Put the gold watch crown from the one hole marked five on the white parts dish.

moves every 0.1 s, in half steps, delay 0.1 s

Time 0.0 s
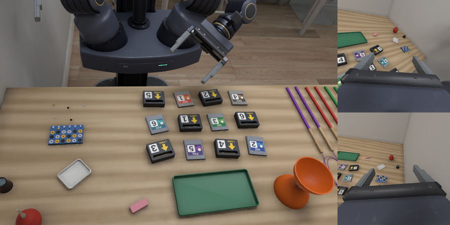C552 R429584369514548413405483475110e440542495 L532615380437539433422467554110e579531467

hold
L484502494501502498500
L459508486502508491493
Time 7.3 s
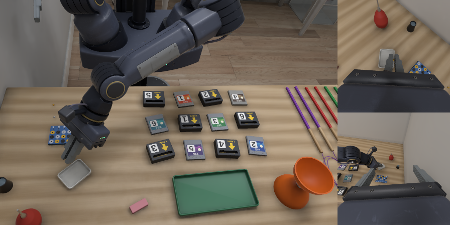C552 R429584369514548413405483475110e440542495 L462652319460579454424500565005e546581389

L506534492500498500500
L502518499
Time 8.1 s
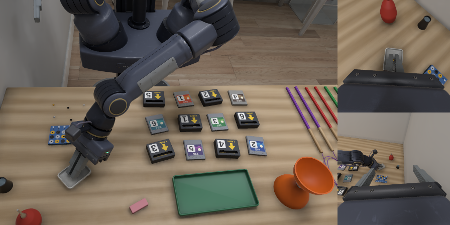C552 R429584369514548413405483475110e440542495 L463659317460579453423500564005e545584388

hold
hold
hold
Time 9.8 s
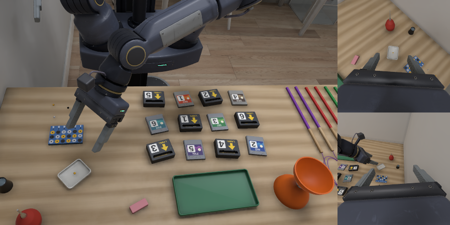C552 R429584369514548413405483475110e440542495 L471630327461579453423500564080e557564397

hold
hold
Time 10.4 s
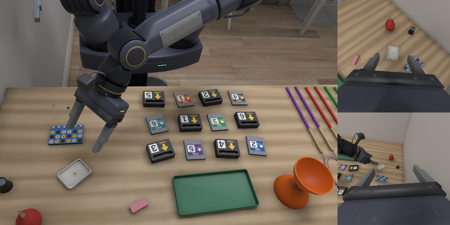C552 R429584369514548413405483475110e440542495 L471631327461579453423500564080e556564397

done
